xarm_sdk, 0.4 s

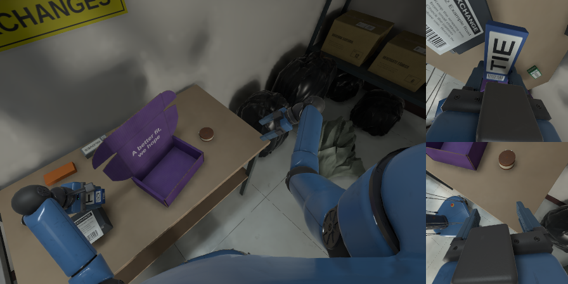R 572 -386 168, 25 65 -72, 93 -36 0, 83. L 457 328 150, 30 -24 -92, 94 -8 33, 54. Base. Camera 100 -17 848, 56 -16 -81, -27 -96 0
right.set_servo_cartesian([571.6, -386.4, 168.3, -180.0, -44.2, 68.6])
right.set_gripper_position(751)
left.set_servo_cartesian([456.9, 327.6, 149.6, 160.3, 11.9, 80.9])
left.set_gripper_position(486)
base.move(0.0, 0.0, 0.0)

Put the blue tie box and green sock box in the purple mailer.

right.set_servo_cartesian([572.0, -387.8, 167.4, -179.9, -44.2, 68.6])
left.set_servo_cartesian([457.3, 326.2, 150.2, 160.3, 11.8, 81.0])
left.set_gripper_position(455)
base.move(9.9, -52.5, 8.4)
